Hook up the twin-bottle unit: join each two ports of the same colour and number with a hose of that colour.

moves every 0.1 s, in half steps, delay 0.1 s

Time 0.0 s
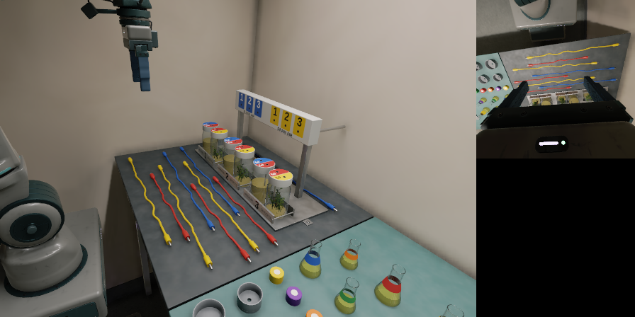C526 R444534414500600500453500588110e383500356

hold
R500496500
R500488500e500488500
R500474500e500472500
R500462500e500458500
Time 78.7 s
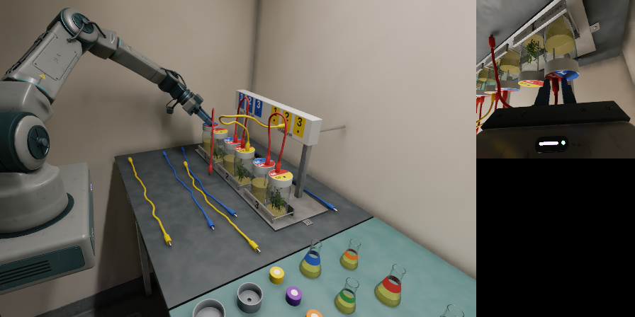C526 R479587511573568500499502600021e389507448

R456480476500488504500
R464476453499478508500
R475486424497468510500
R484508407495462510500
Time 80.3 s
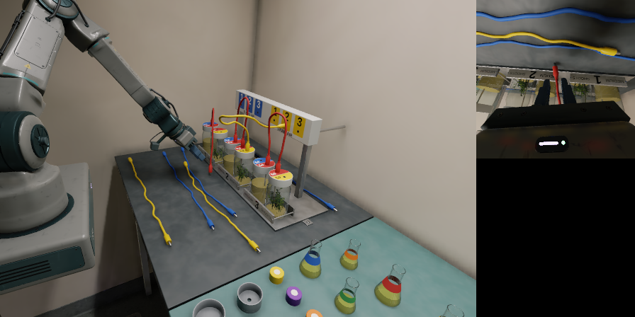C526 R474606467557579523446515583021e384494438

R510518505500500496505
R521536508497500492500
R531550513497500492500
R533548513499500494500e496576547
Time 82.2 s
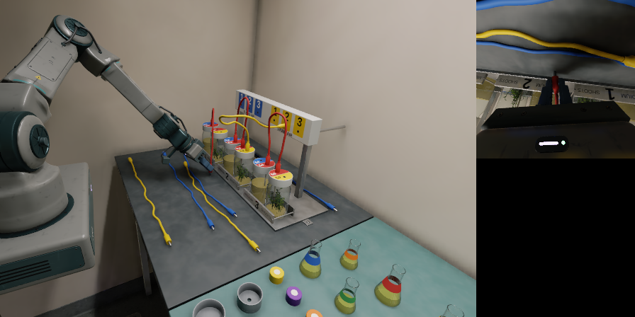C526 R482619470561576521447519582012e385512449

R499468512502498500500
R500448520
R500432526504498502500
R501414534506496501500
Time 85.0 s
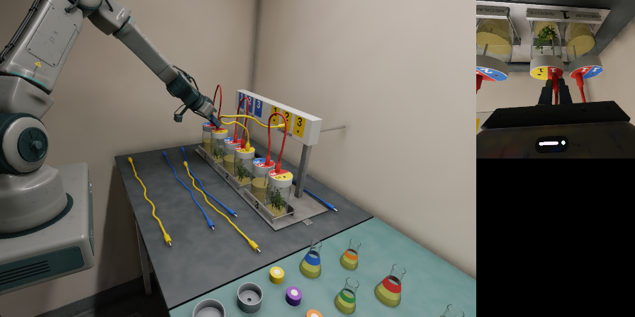C526 R486585500554571544437500577012e405486431

R502536500495500507500
R502548500493500509500
R502552500
R502554502491500507500
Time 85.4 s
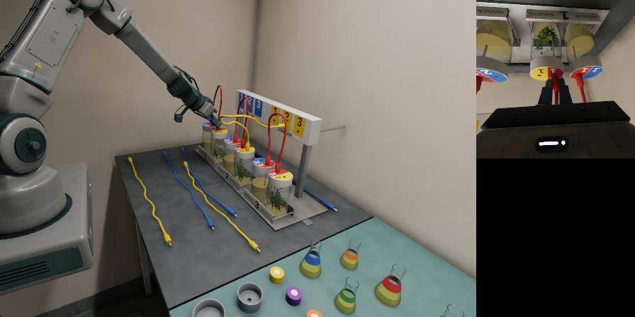C526 R486585500553572545437499577012e406486431

R502554502
hold
hold
R502526500496500502500
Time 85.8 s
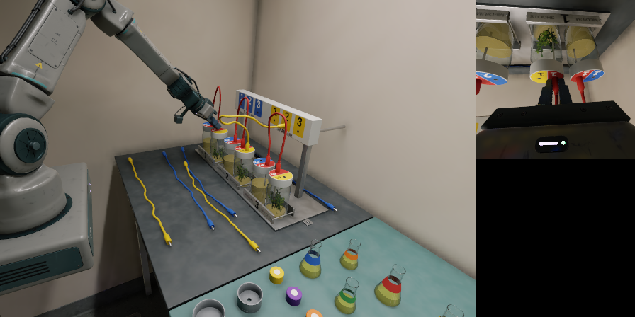C526 R486587500553573544437500577012e407486431

R500512500500500500500
R500504500500500498500
R500496500500500498500
R502494500500500498500
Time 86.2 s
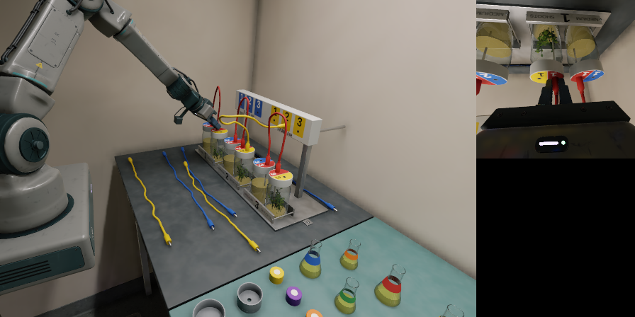C526 R486587500554572544437500577012e404487432

hold
hold
R500498500500500500510
R500500500500500500509
hold
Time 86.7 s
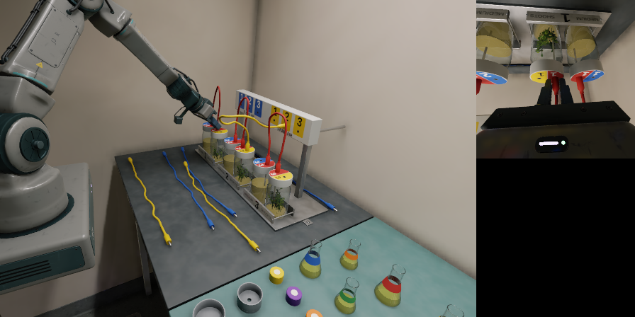C526 R486586501554572544437500577022e405486431

hold
hold
hold
hold
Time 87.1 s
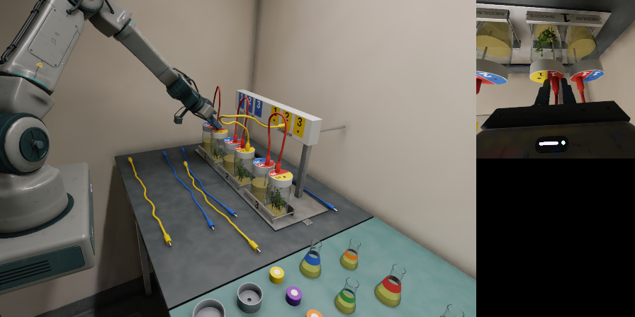C526 R486587500554572544437500577021e404487432

hold
R487496489
R472490478498498500500
R458486476492490499500
R450488480482480500500
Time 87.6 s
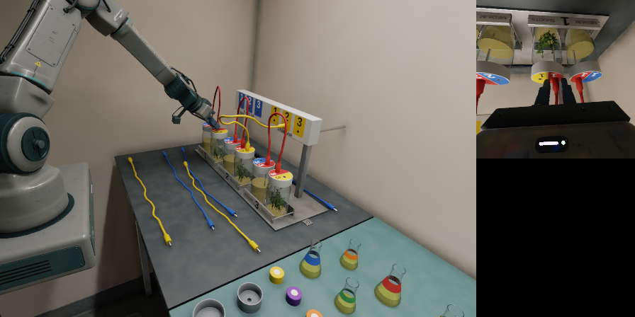C526 R482585498554572544436501577021e401484429

R443498489474470500500
R439504495468464503500e569464442
R432516502466458503500e582476450
R432524508468456505500
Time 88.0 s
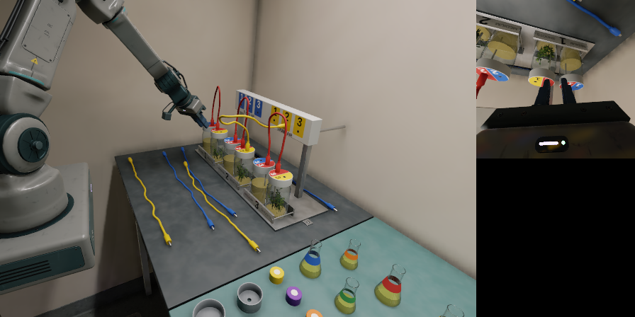C526 R472585496546579541423512562021e407478421

R428534508470452507500
R429540510473452508500
R431544510475452510500
R431548512477452510500
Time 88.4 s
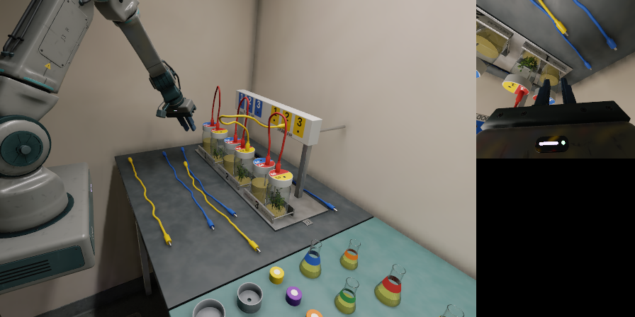C526 R458591497531588535407520531021e421478416

R433548512479450512500
R435548512481448514500
R441544509483450516500
R447540509487454517500
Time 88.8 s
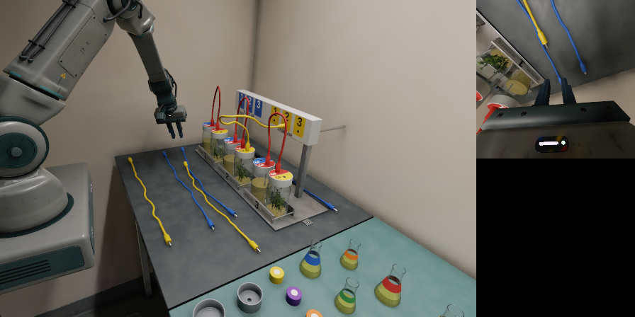C526 R444600500512595528401515494021e434485419

R453532508491460515500
R460528506493466513500
R468520507497474510500
R474516504499482508500
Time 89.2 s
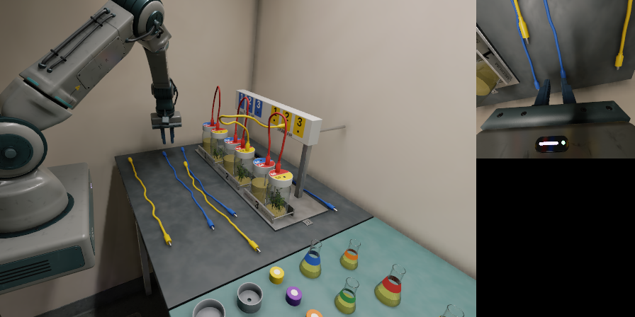C526 R434607501495597522406503465021e445495421

R486508503498490504500
hold
hold
hold
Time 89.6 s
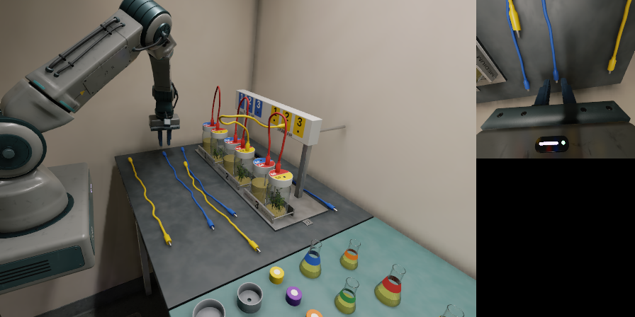C526 R431610502490597520410499457021e448498422

R498520504502500500505
R497540508502498498500
R495556512
R495558512
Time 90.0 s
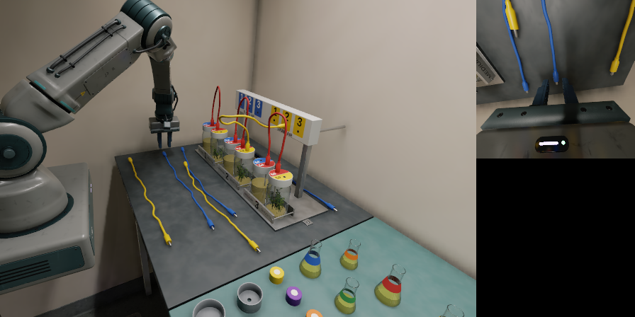C526 R430615503490597520410500456026e447502426

R495548510
R497534506
R498518502
hold
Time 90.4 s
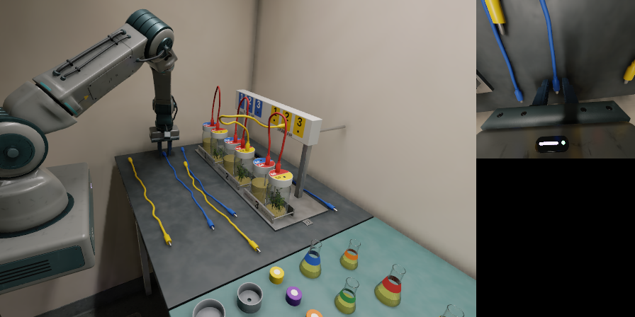C526 R429624505490597520410500456026e447507430

hold
R500502500500500500474
hold
hold
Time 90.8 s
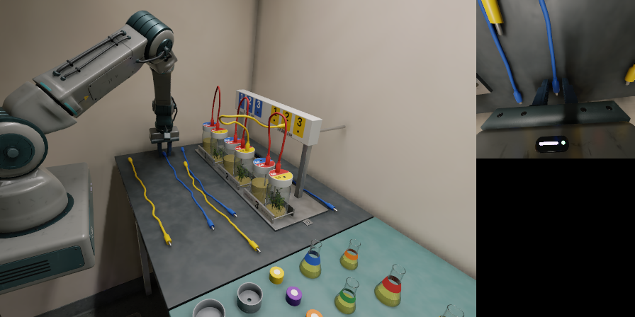C526 R429624505490597520410500456012e447507430

hold
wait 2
R504488500500502500500
R508474499498508500500
R517460490498518502500
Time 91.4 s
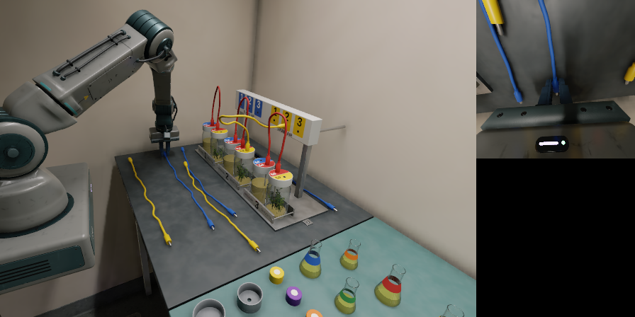C526 R430622505490597520410500457012e447507430

R528456479496528502500
R547448468494536505500
R561440460495542507500
R572434457495546507500
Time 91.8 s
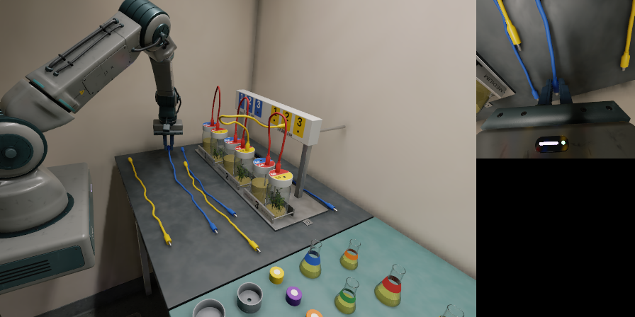C526 R437613501492598520403497477012e446499424

R576432455495546507500e513458439
R581432459495544507500e513462441
R583432460496544504500e507466445
R583430464496546504500
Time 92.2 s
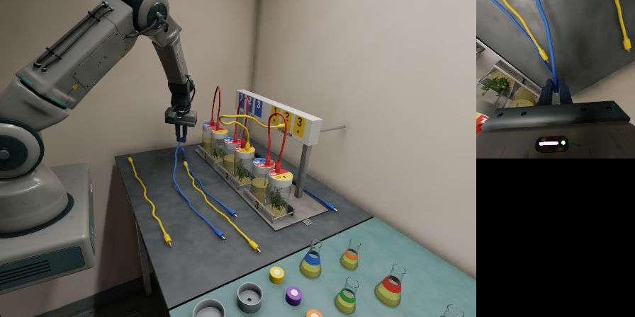C526 R453599492494598519401492509012e449490412

R583430466496546504500
R588430472496544504500
R588432476496544502500
R589432480496546502500
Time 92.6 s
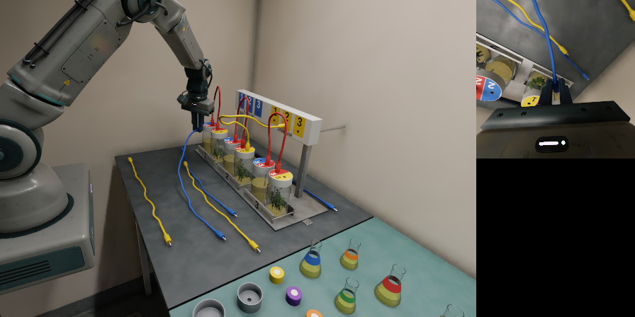C526 R472583485498598517411490544012e449484402

R587432486496546500500
R592432494498546498500
R591436506497546494500
R588446518497546492500
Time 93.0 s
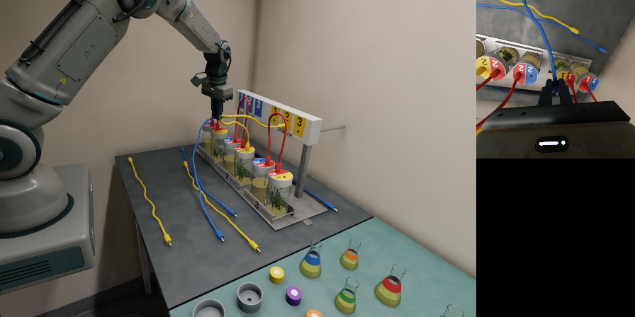C526 R491569484504599515430492571012e448484402

R579458533499540488500
R566480542499530484500
R548500546499520484500
R530516539499512488500
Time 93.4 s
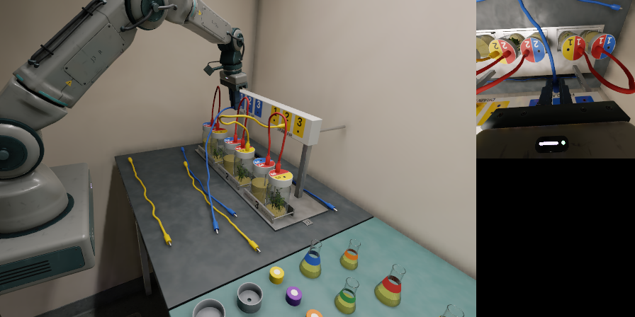C526 R504564490515598512446497584012e449488409

R515520529
R507514513
hold
hold
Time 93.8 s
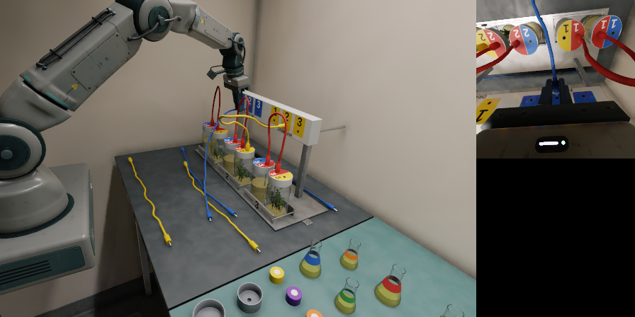C526 R507567495519598512449500586012e450494415

hold
hold
R506500503498502502500
R511500507496502504500
R515502509
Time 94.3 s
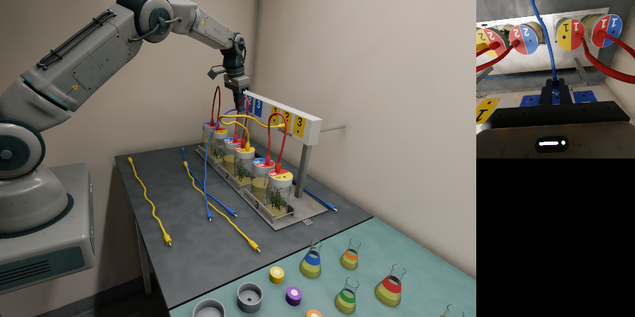C526 R507567496518598511450500586012e450495416

R515502509
R517498509
R517500509502500498500
R521500512502500496500
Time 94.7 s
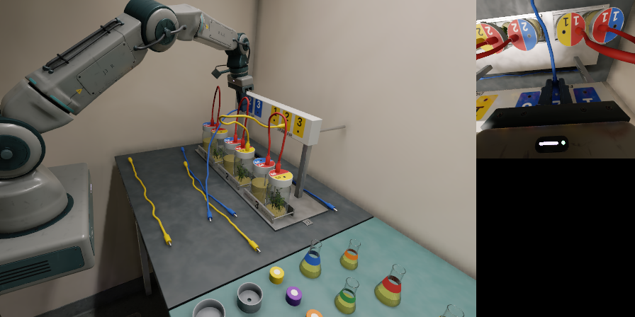C526 R510567497516598510450500587012e452500419

R521502512503500494500
R519502510
R517500511504500496500
hold
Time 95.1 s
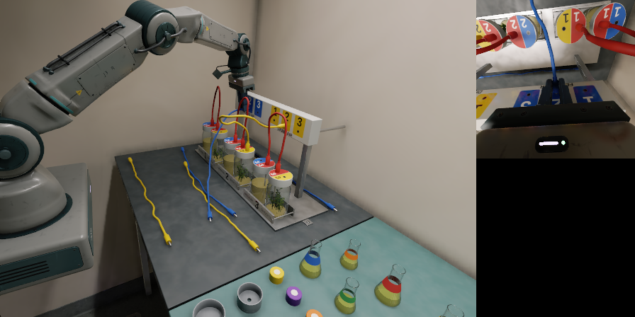C526 R511567498517598509450500587012e453502420

hold
hold
R526502516505500491500
R534502521507500489500
R538502521509498489500
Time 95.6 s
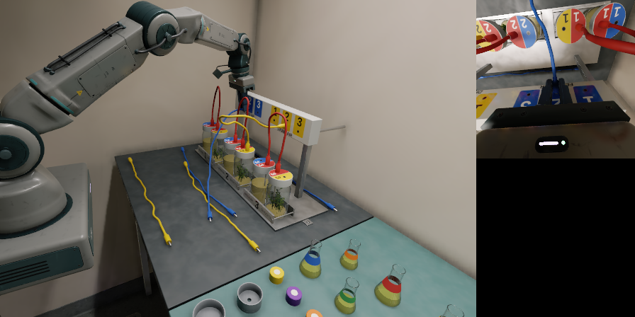C526 R511567498518598509450501587012e453502421

R538504523509498489500
hold
hold
hold
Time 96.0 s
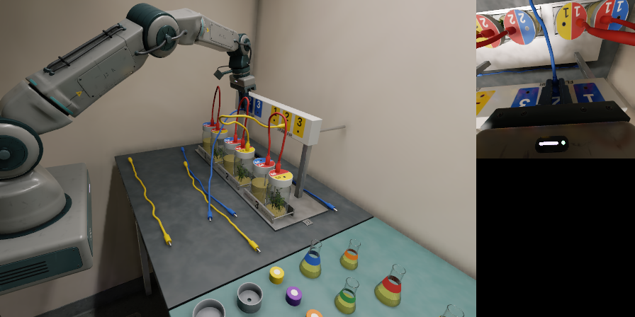C526 R512567499519598511450500587012e453503421

hold
R519502510504500498500
R508500503500500502500
R500500500498500504500
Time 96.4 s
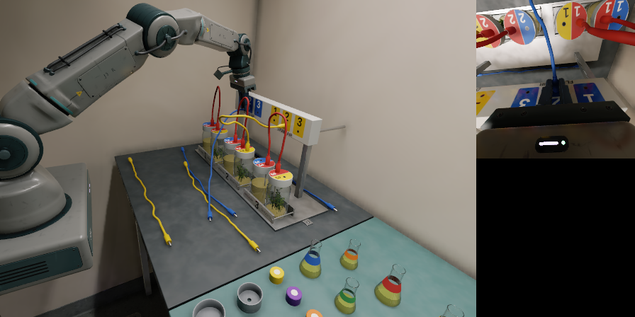C526 R513567499519598510450500587012e453503421

R496500496
R496500496500500502500
hold
hold
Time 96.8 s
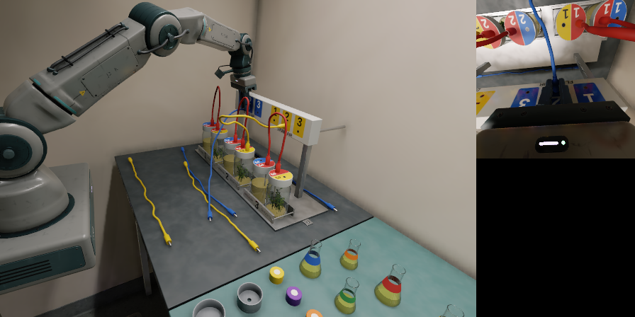C526 R512567499517598510450500587012e453502420

R498500498500500500510
R500500500500500500509
hold
hold
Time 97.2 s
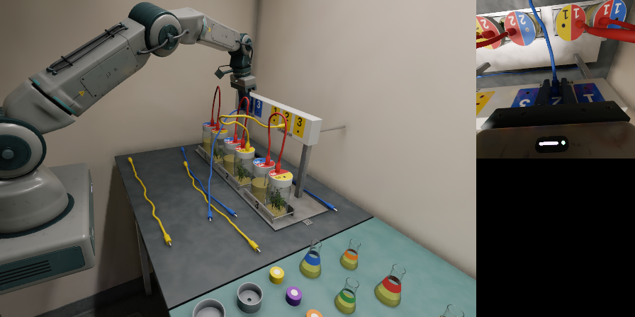C526 R512567499517598510450499587021e453502420

R502500500
hold
hold
hold
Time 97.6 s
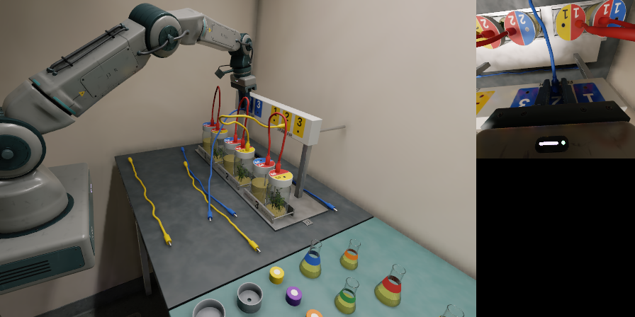C526 R512567499517598510450499586021e453503420

R498482498
R493464495
R478456482496496500500
R459464464490492501500
R441482443482484504500e476442462
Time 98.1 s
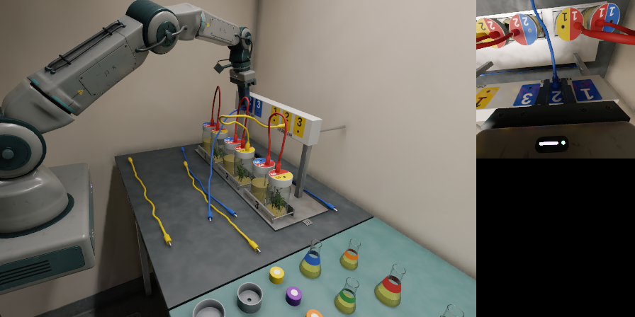C526 R511561497516598510449500586021e452500419

R431502426476480504500e474440458
R430522418472476506500
R436532413470472507500
R442542413469470509500
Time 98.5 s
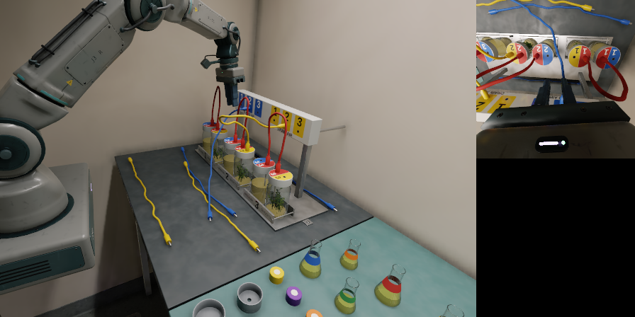C526 R498561484514599497438511578021e446488411

R452546412467470509500
R462552415467468509500
R471554418467466511500
R477558420467466511500
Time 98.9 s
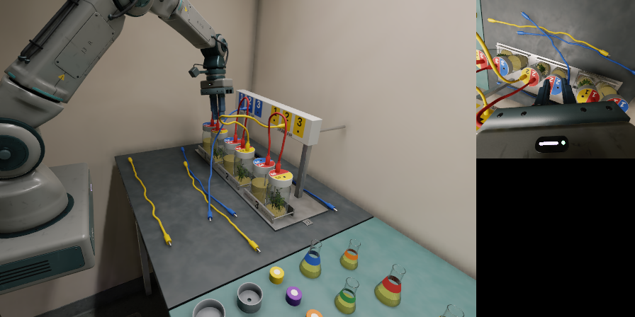C526 R487571464512596475420524555021e443482406

R483560421467466513500
R489560425467464513500
R495560426467464515500
R500560430465466517500
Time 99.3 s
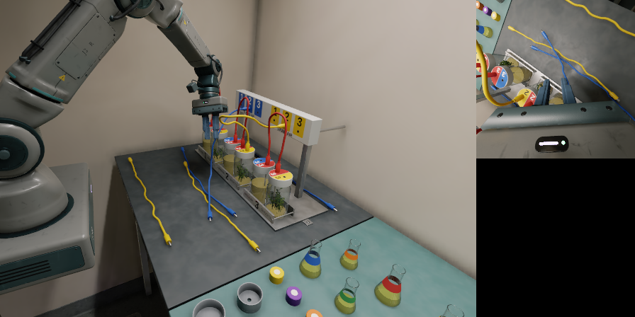C526 R484582450512590459409526531021e445484407

R502560430465466517500e531534513
R502558434467468517500
R502556436471470517500
R501550442475476516500
